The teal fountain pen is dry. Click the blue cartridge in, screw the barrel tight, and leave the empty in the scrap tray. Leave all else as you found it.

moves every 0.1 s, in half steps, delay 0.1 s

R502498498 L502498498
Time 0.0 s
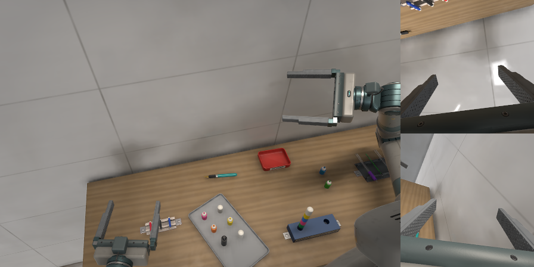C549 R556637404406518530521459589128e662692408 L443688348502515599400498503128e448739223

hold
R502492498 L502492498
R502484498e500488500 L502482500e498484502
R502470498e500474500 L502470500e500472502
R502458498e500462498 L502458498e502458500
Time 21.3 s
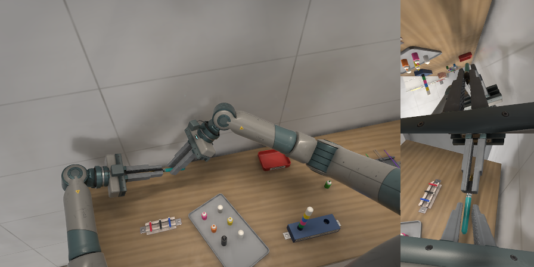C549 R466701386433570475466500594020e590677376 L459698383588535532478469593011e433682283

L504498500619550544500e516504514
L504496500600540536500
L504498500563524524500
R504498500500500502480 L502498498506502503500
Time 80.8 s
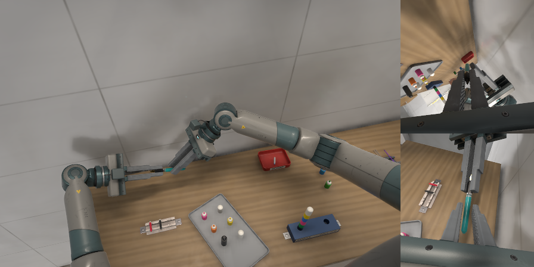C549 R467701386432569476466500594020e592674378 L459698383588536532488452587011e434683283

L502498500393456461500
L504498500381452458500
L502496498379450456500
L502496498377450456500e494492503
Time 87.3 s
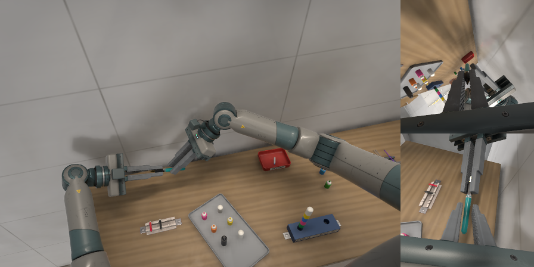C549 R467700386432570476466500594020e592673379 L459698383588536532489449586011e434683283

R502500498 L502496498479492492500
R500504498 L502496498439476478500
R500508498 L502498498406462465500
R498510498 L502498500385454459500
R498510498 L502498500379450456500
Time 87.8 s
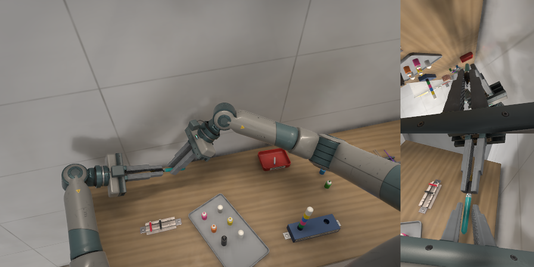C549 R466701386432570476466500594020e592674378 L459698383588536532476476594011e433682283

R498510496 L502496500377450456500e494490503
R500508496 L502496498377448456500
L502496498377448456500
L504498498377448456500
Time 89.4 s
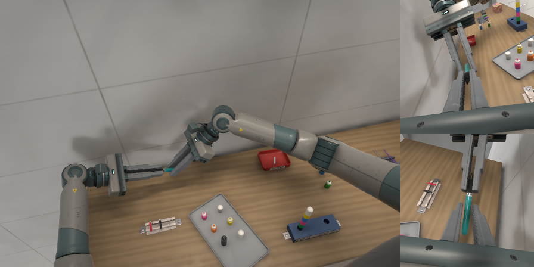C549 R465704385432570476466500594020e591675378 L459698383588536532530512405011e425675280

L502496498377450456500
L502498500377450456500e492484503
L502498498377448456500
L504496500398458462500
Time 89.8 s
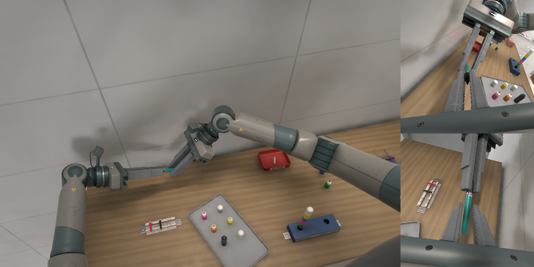C549 R465704385432570476466500594020e591675378 L459698383588536532548441435011e422671279

L502496500435474476500
hold
L502498498
R502498498500500500488
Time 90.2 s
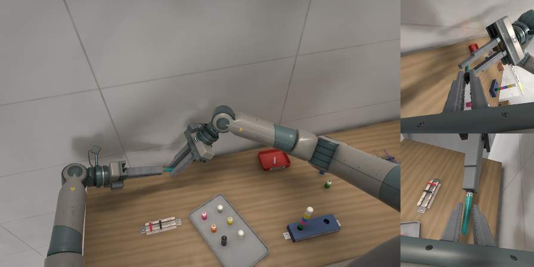C549 R465704385432570476466500594020e591674378 L459697383588536532543413478011e421670279

hold
hold
hold
L504498498521508508500
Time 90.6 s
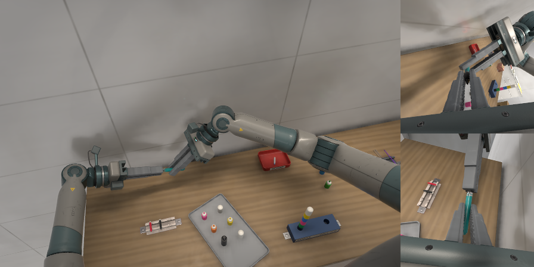C549 R465704385432570476466500594011e591675378 L459698383588536532543412479011e421670278

L504498500561524522500
L504498500594538535500
L504498500615548541500
L504498500619550544500
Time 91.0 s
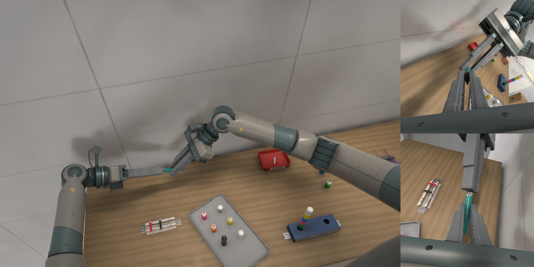C549 R465704385432570476466500594011e591675378 L459698383588536532548426452011e422671278

L504498500621550546500e521520512
L504498498623548546500
L504498498623548544500
L504498498623550544500
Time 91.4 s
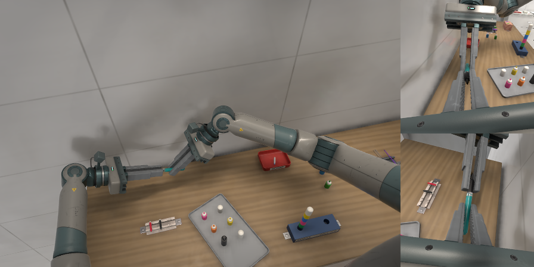C549 R465704385432569476466500594011e591675378 L459697383588536532538490408011e424674279

R502496500500500500500 L502498500623550546500
L502498500623550546500
L504498500623550546500
L504498500623550544500
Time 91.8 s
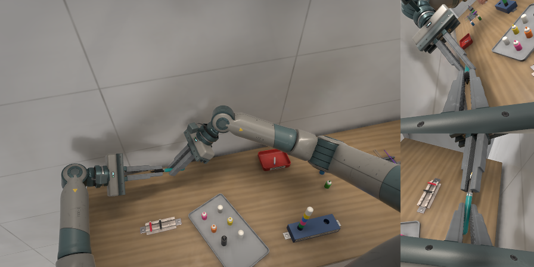C549 R465703385433570476466500594012e591674378 L459698383588536532504560420011e427676280

L504498500623550544500e519516512
L502498500623548544500
L504496500625550543500
L504496500625550543500
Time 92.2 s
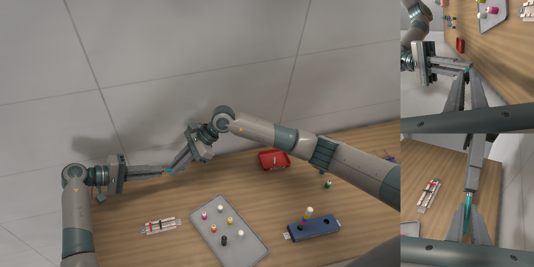C549 R465703385433570476466500594012e591674378 L459698383588536532468593482011e429679281

L504496500625550543500
L502498498623550544500
L502498498623550544500
L504498498623550544500e517510512
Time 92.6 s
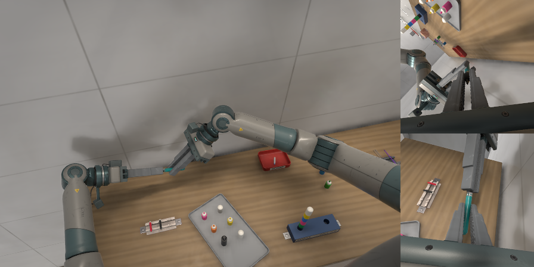C549 R465703385432570476466500594012e591674378 L459698383588536532452568556011e431680282

L504498500623550544500
L504496500623550544500
R502496498 L502498500623550546500
R502496498500500500510 L504498498602542538500
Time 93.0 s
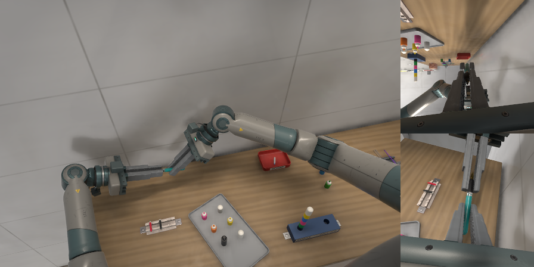C549 R465703385432570476466500594012e591674378 L459698383588536532466500594011e433682283

R502496498500500500508 L504498498565526524500
hold
hold
R504492500
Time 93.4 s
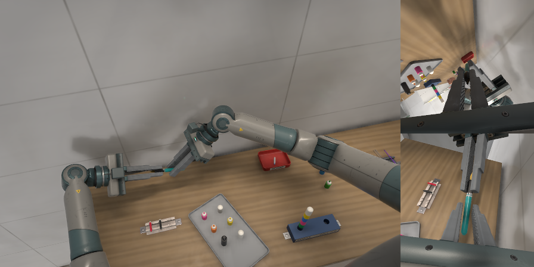C549 R465703385432570476466500594020e591674378 L459698383588536532487454588011e434683283

R508480501
R510476501500500500480 L502496500
hold
R506488499
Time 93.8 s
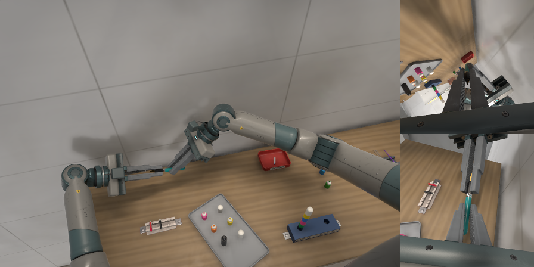C549 R466702385433570476466500594011e591674378 L459697383588535532487453587011e434683283

L500502498500500502500
hold
hold
hold
R504492500498498502510
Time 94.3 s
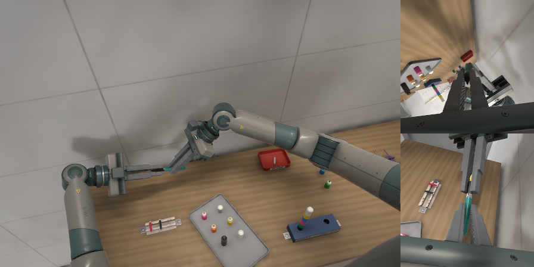C549 R466701385433570476466500594011e591673379 L459697383588535532487453587011e434683284

R504492500498498502507
hold
hold
hold
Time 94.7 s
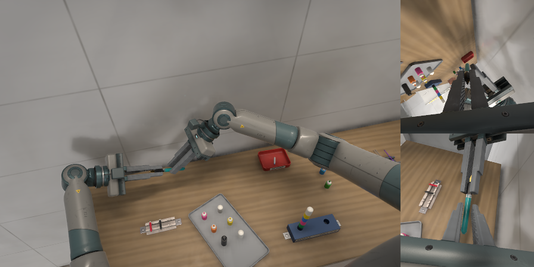C549 R466700386433570475466500594018e591673379 L459698383588536532487453587011e434683283

hold
R504498500500500502482
hold
hold
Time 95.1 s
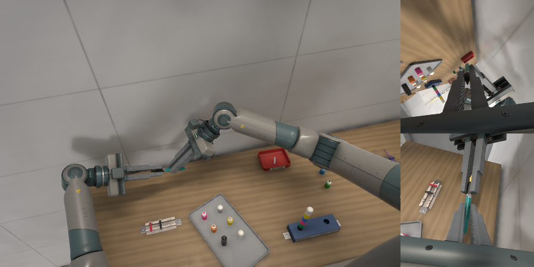C549 R466700386432569475466500594011e592673379 L459698383588536532487453587011e434683283

hold
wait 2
L502498498500500500521
hold
R502496498
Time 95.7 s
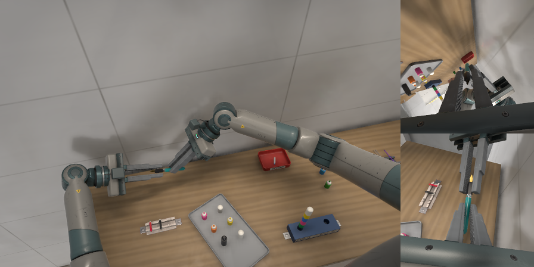C549 R466700386432569475466500594011e592673379 L459698383588536532487453587032e434683283

R502496498
L500496498
R506498499 L494492497
R510500501 L481488492
R517504504 L466482485
R523506506500502498500 L452476479
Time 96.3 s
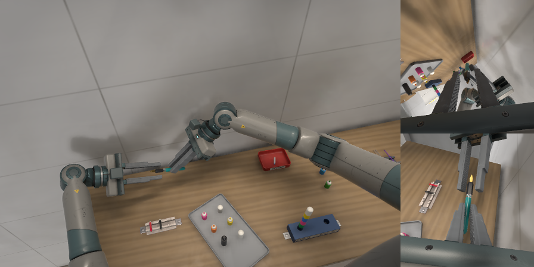C549 R467700386432569475466500594011e592673379 L457697382588536532487453587032e433682283

R531508509 L439470476
R547510511501504494500 L437470474
R566514515503508490500 L445474477
R591518521504516481500e561500508 L456478480e487476507
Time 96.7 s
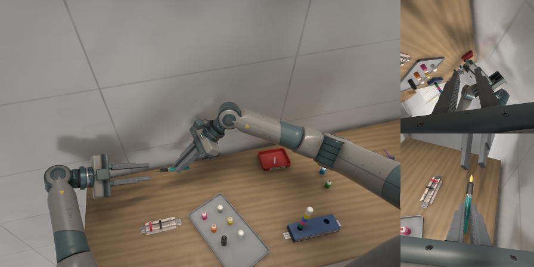C549 R471702387433570476467500594011e596674379 L448693379588536532487453587032e429678282

R613520523505522473500e571496511 L468482485
R629522527505524469500 L477486488
R638522528506526465500 L479488490
R631526527507526467500 L481488492
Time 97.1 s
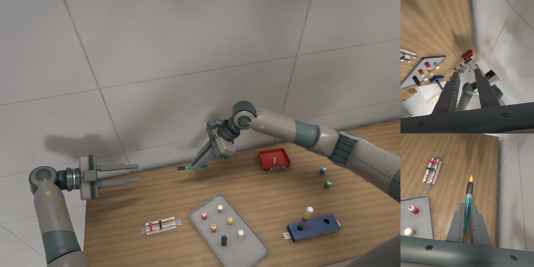C549 R488705391440579486478501597011e609674381 L441690376588536532487453587032e426675282

R619534524505524469500 L483490492
R594548518504518476500 L487492493
R564564512502512484500 L491494495
R537572506503506490500
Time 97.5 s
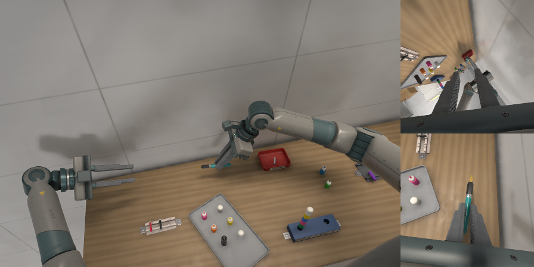C549 R508711396454589496492501600011e621672382 L438689375588536532487453587032e425673282

R518574502
R508564501
R504550498
R502532498
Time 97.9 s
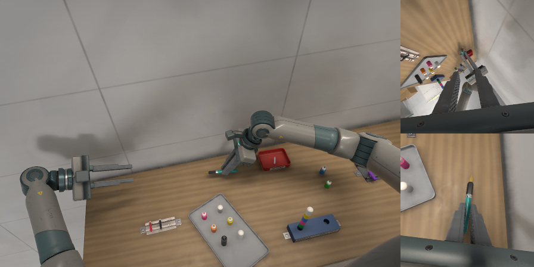C549 R513724397458591498494500600011e624675379 L437689375588536532487453587032e425673282

R502518500
hold
R500502498
hold
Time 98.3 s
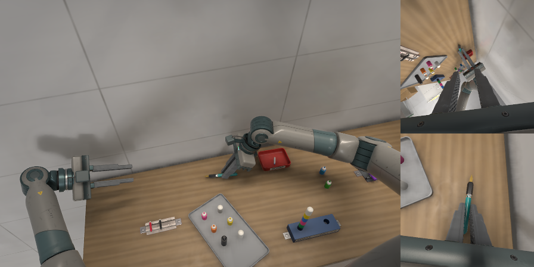C549 R513728397458591498494500600011e624677378 L437689375588536532487453587032e425673282

hold
hold
R502498498500500500525
hold
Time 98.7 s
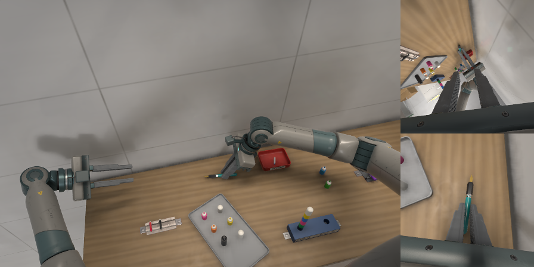C549 R513728397458591498494500600011e624677378 L437689375588536532487453587032e425673282

hold
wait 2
R502492500
R502484500
R502466500
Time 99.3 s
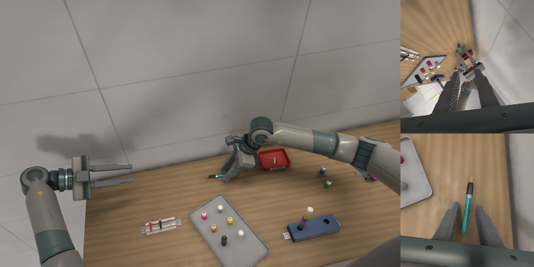C549 R513728396458591498494500600036e624677378 L437689375588536532487453587032e425673282

R502448500
R502422500
R502404500
R502396498
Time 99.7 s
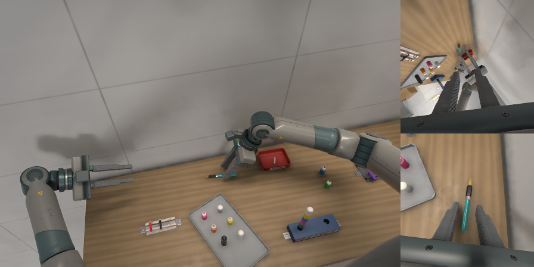C549 R513721397458591498494500600036e623674380 L437689375588536532487453587032e425673282

R502400498
R502422498
R502444498
R502470498
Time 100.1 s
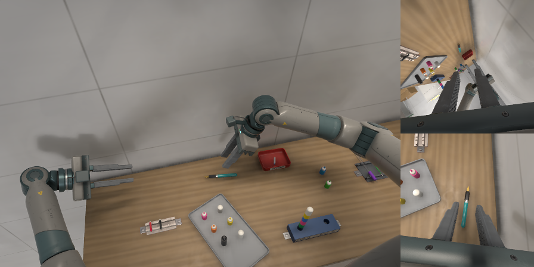C549 R513705397458591498494499600036e622667385 L437689375588536532487453587032e425673282

hold
hold
hold
hold
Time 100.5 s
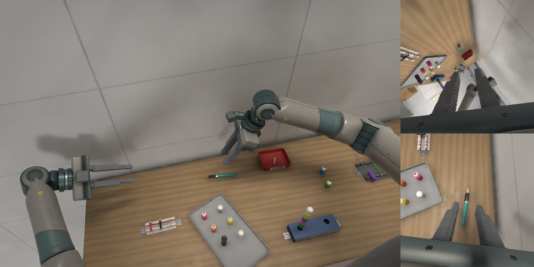C549 R513701396458591498494500600036e622665386 L437689375588536532487453587032e425673282

hold
hold
hold
hold
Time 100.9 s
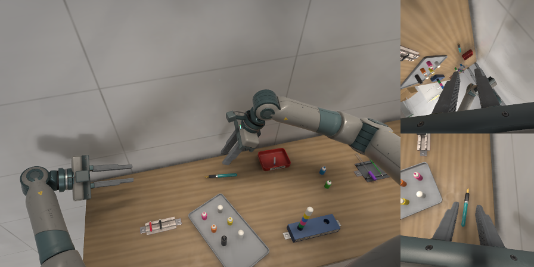C549 R513701397458591498494500600036e622665386 L437689375588536532487453587032e425673282

hold
hold
hold
hold
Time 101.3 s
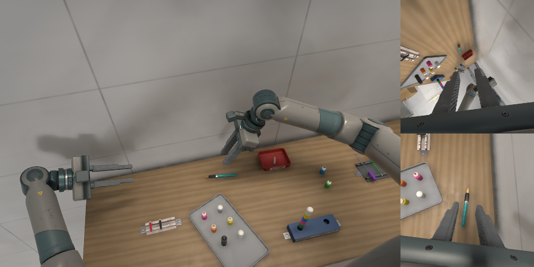C549 R513701397458591498494500600036e622665386 L437689375588536532487453587032e425673282

done
